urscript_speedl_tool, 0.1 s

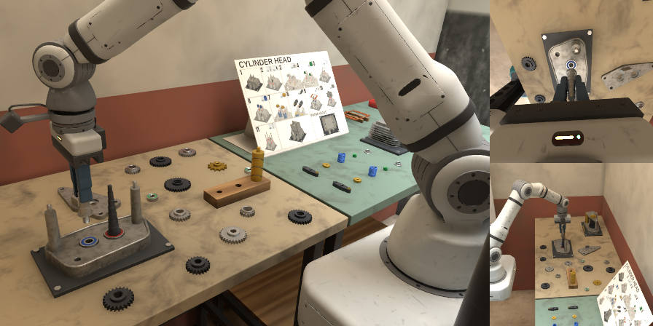R -263 360 619, 1 100 0, -64 0 77, 15. Base. Camera 496, 2 42 91, 100 -6 0

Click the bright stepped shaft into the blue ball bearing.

speedl(in_tool([0.002, 0.004, 0.065, 0.00, 0.00, 0.00]), a=5)
rq_move(236)
set_base([0.000, 0.000, 0.00])
